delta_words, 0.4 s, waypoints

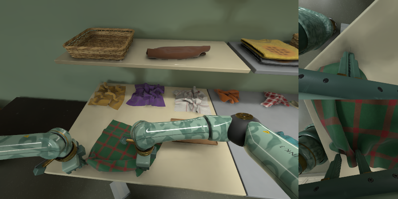R -19 557 156, -1 99 -14, 9 14 99, 35. L -299 567 160, 0 100 1, -49 -1 87, 2. Base. Head 6 46. Camera 1406, 0 72 70, 100 0 0

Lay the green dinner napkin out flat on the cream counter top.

R right 23 up 47 away 29 tipaway 4 cw 8 tipright 1 open 4 L right 0 open 3
